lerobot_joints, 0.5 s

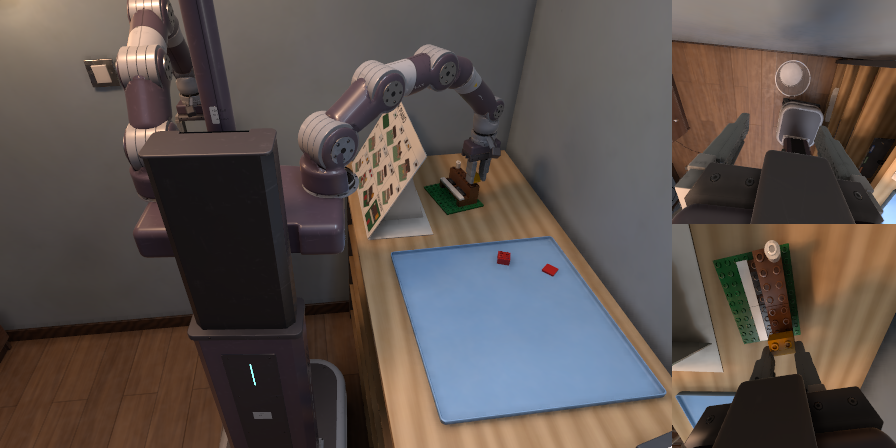R joints 55 58 19 56 1 47 -74, 363 -611 105, 0 1 -100, 32 -95 -1, 30. L joints 5 29 22 91 0 38 -5, 477 225 196, 0 0 -100, 0 -100 0, 94. Torso joints 798. Base. Camera -848 -235 886, 79 3 -62, 1 -100 -4
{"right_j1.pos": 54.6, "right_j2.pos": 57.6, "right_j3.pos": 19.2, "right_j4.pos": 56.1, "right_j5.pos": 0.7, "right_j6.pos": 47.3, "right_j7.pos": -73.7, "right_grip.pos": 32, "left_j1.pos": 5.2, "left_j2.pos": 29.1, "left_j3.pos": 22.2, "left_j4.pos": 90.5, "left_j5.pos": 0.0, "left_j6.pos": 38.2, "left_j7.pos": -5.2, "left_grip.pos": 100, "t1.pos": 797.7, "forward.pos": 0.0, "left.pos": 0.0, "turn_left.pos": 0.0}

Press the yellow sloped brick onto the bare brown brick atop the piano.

{"right_j1.pos": 54.6, "right_j2.pos": 60.4, "right_j3.pos": 19.3, "right_j4.pos": 54.6, "right_j5.pos": 0.7, "right_j6.pos": 45.8, "right_j7.pos": -73.7, "right_grip.pos": 22, "left_j1.pos": 5.0, "left_j2.pos": 29.2, "left_j3.pos": 22.1, "left_j4.pos": 90.4, "left_j5.pos": -0.1, "left_j6.pos": 38.3, "left_j7.pos": -4.9, "left_grip.pos": 100, "t1.pos": 797.6, "forward.pos": 0.1, "left.pos": 0.0, "turn_left.pos": 0.0}
